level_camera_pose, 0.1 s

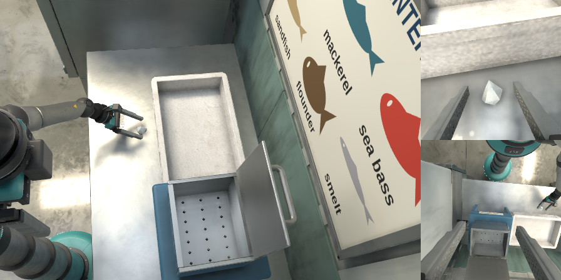R -169 474 133, 0 100 0, -16 0 99, 80. L -135 1237 629, 77 64 4, 6 -1 -100, 70. Camera 1267, 10 90 43, 99 -11 0
R458618283500600500484500599080 L466809407577564504506499400070

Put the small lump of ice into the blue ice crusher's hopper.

L468811407577564504507499400070
